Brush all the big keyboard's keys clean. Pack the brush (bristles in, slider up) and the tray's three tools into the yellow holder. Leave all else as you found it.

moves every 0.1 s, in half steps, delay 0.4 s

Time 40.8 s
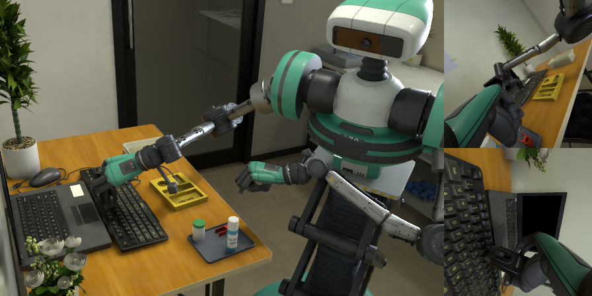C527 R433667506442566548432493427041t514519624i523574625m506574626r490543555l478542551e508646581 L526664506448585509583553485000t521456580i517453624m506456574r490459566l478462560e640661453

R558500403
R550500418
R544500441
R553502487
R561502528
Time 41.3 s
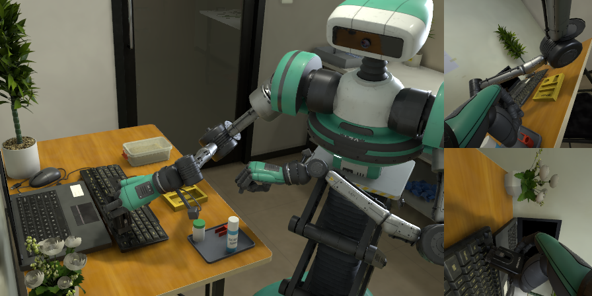C527 R449667479442566548431493428041t514518624i523574625m506574626r490543555l478542551e507654558 L526664506448585509583553485000t521456580i517453624m506456574r490459566l478462560e640661453

R532502554
R488502563
R455502577e484478578 L500500500
R443502593
R441500600t503530491i499485497
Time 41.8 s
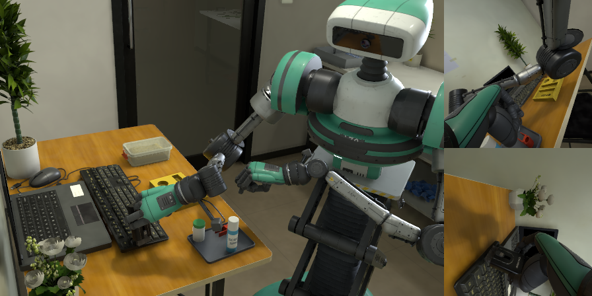C527 R463667475442566548432493427041t514518624i523574625m506574626r490543555l478542551e512658552 L526664505448585510583553485000t521456580i517453624m506456574r490459566l478462560e640661453

R443500601
R442498599
R442498599
R441498600
R443498601
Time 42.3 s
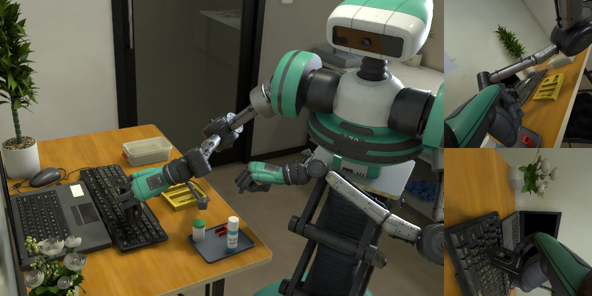C527 R451668496442566548432493427041t514518624i523574625m506574626r490543555l478542551e509653571 L526664505448585510583553485000t521456580i517453624m506456574r490459566l478462560e640661453

R443500601
R443500601
R441500600
R443500599
R443500599e524486529
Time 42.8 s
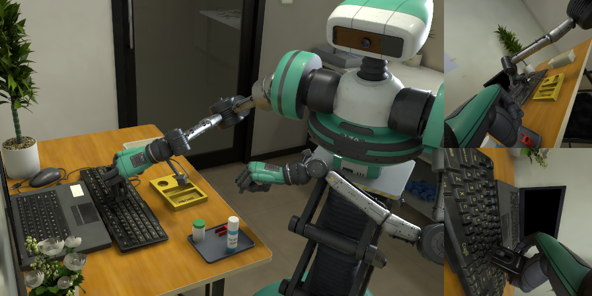C527 R433668525442566548432493427041t515519624i523574625m506574626r490543555l478542551e516643596 L526664505448585510583553485000t521456580i517453624m506456574r490459566l478462560e640661453

R443500599e516480527
R443500599
R444500597
R454498583
R466498561
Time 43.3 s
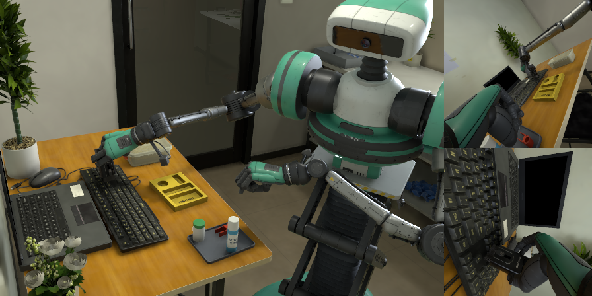C527 R419669549442566548432493427041t515519624i523574625m506574626r490543555l478542551e522640603 L526664505448585510583553485000t521456580i517453624m506456574r490459566l478462560e640661453

R481498532
R493498511
hold
hold
hold
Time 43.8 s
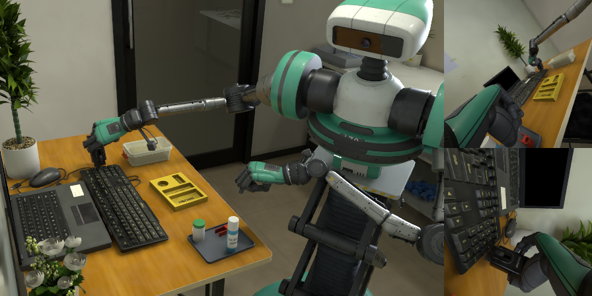C527 R406669570442566548432493427041t515519624i523574625m506574626r490543555l478542551e523635607 L526664506448585509583553485000t521456580i517453624m506456574r490459566l478462560e640661453

hold
R517500475501500502500
R534498449505498505500
R547498421
R555500407e500520485
R557500401e492518482
R557498401e485516478
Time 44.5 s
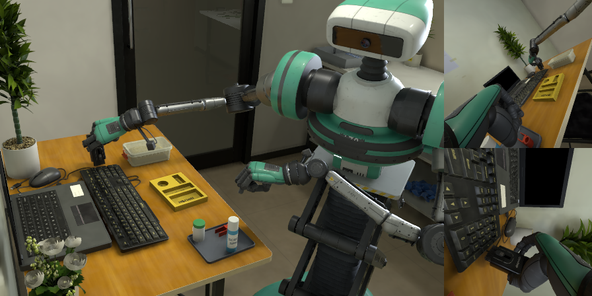C527 R408669568442565549432493427041t515519624i523574626m506574626r490543555l478542551e524636607 L526664506448585509583553485000t521456580i517453624m506456574r490459566l478462560e640661453

R557498401500500500500e478514474
R557500401e471512468
R557500401t504530492e466510462
R557498399
R557498399
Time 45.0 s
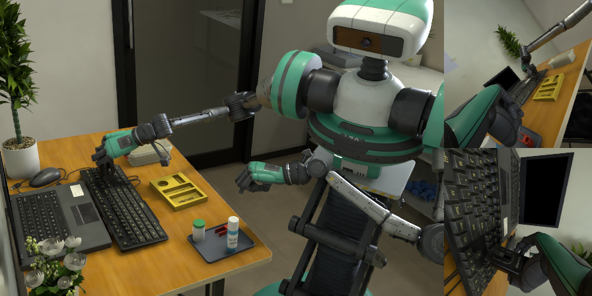C527 R422668545440563549432493427041t514518624i523574626m506574625r490543555l478542551e523642602 L526664505448585509583553485000t521456580i517453624m506456574r490459566l478462560e640661453

R557500401
R558500401
R558502401
R559502400
R559500400
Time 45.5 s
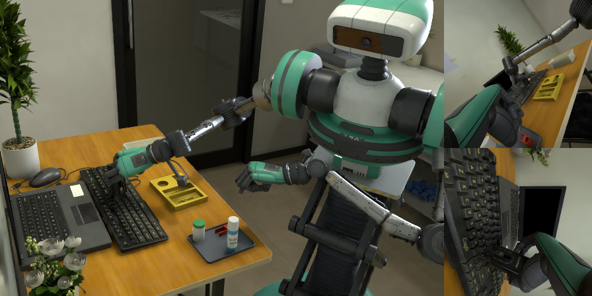C527 R438668519440563549432493427041t516518624i523574626m506574625r490543555l478542551e514645591 L526664506448585509583553485000t521456580i517453624m506456574r490459566l478462560e640660453

R559500400500498500500
R558500403
R550500418
R536500441
R506500491
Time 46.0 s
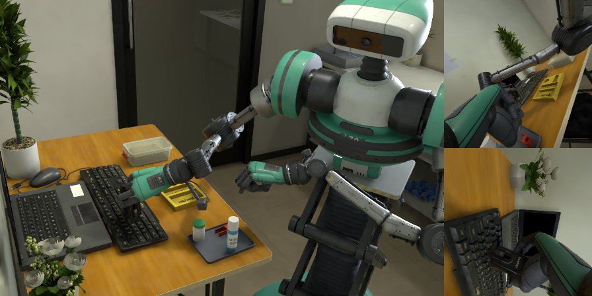C527 R453668492440563549432493427041t516518624i523574626m506574625r490543555l478542551e510654569 L526664506448585509583553485000t521456580i517453624m506456574r490459566l478462560e640660453

R478502538
R454502575t501530491
R443500595
R441498602e484462601
R441498602e491454601
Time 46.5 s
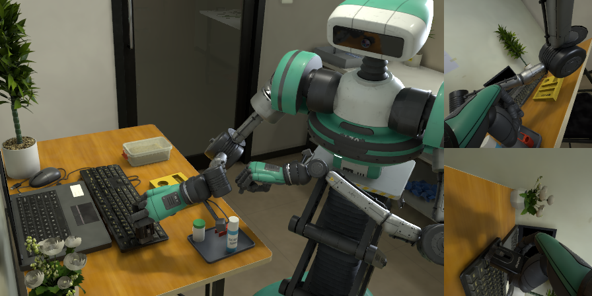C527 R463668475440563549433493427041t516518624i523574626m506574625r490543555l478542551e512658552 L526664505448585510583553485000t521456580i517453624m506456574r490459566l478462560e640660453

R442500599
R442498599
R443498601
R443498601
R443500599
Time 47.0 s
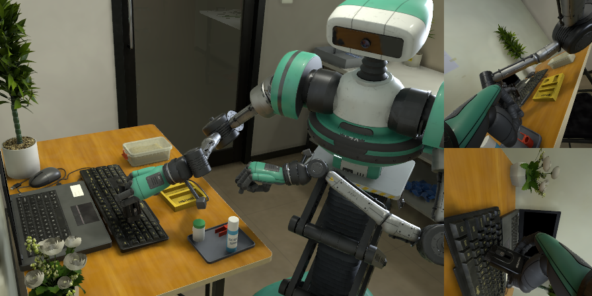C527 R449668499440563549433493426041t515519624i523574626m506574626r490543555l478542551e509651576 L526664505448585510583553485000t521456580i517453624m506456574r490459566l478462560e640661453

R443500599
R443500601
R443500601
R443500601e525484531
R443500601e518480527
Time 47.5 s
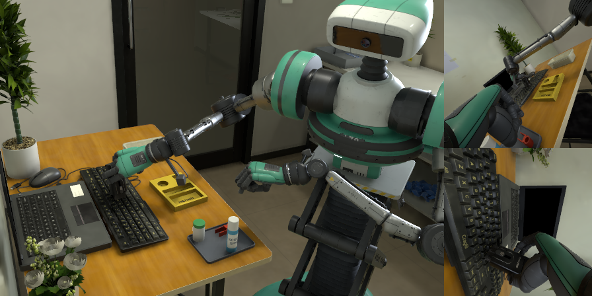C527 R434668525440563548433493426041t515519624i523574626m506574626r490543555l478542551e516642596 L526664505448585510583553485000t521456580i517453624m506456574r490459566l478462560e640660453

R443500599
R444498595
R454500581
R467498557
R495498511
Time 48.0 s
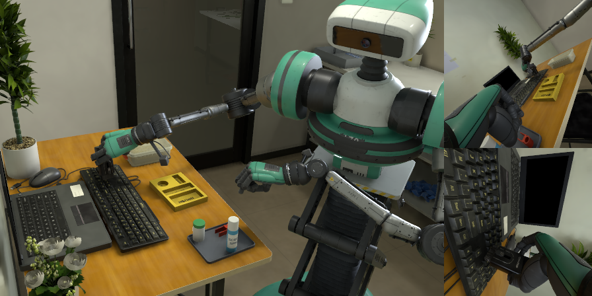C527 R418669551440563549433493426041t515519624i523574626m506574626r490543555l478542551e523638605 L526664505448585510583553485000t521456580i517453624m506456574r490459566l478462560e640661453

R522498462
R542498426
R553498406e496518484
R559500400e488514482
R559500400
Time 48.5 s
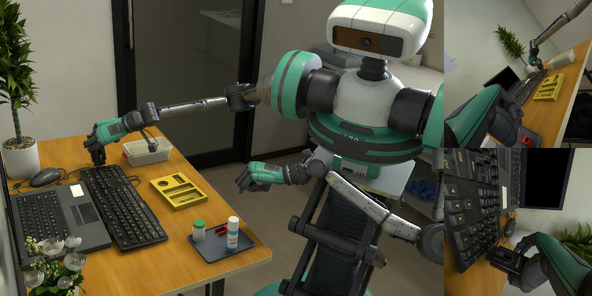C527 R408669568440563549433493426041t515519624i523574626m506574626r490543555l478542551e524635608 L526664506448585509583553485000t521456580i517453624m506456574r490459566l478462560e640661453

R557500401
R557498401
R557498401
R557498399e455504457
R557498399
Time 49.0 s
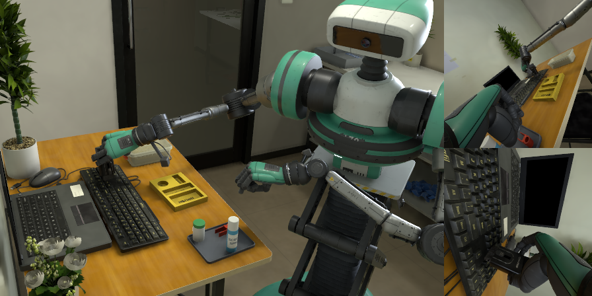C527 R422668545439563549433493426041t515519624i523574626m506574626r490543555l478542551e522640604 L526664506448585509583553485000t521456580i517453624m506456574r490459566l478462560e640661453

R557500401
R558500401t503530492
R558502401
R559502400
R559500400
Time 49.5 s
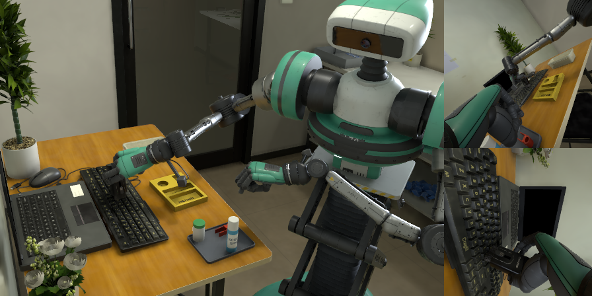C527 R438668519440563549433493426041t515519624i523574626m506574626r490543555l478542551e512642593 L526664506448585509583553485000t521456580i517453624m506456574r490459566l478462560e640661453

R559500400
R558500403
R550500418
R536500441
R507500489
